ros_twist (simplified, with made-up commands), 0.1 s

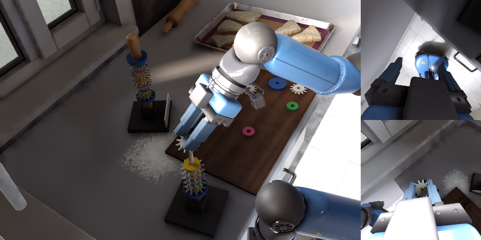R 658 103 280, 57 36 -74, 53 -85 0, 34. L 488 257 82, 0 0 -100, 0 -100 0, 94. Base. Camera 550 561 818, 17 -67 -72, -98 -14 -10

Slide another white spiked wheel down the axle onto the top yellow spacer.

right_twist: {linear: {x: 0.001, y: 0.000, z: -0.022}, angular: {x: 0.00, y: 0.00, z: 0.00}}
right_gripper: {position: 0.000}
left_twist: {linear: {x: 0.000, y: 0.000, z: 0.000}, angular: {x: 0.00, y: 0.00, z: 0.00}}
left_gripper: {position: 0.094}
cmd_vel: {linear: {x: 0.000, y: 0.000}, angular: {z: 0.00}}
